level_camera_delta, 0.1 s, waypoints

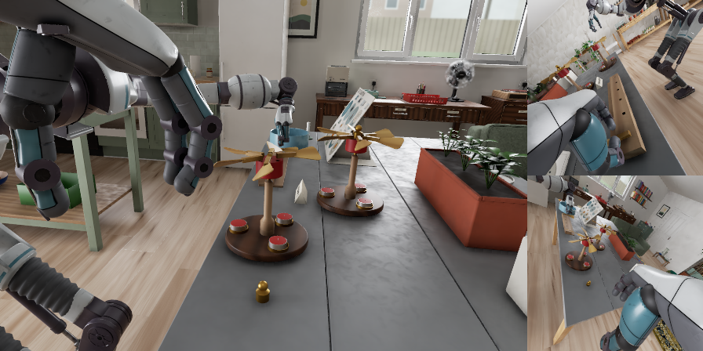R -114 103 264, 0 100 0, 79 0 61, 80, tips 21 8 153, 34 108 155, 9 108 155. L 83 356 1357, 1 100 -8, -2 8 100, 5, tips 25 -40 133, 27 -77 135, 9 -54 93. Base. Camera 406, 1 34 94, 100 -3 0

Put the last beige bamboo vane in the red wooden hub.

R499500499499500500499t500500500i500500500m500500500 L500499498502500500501t500500499i500501500m500499500 B500500500
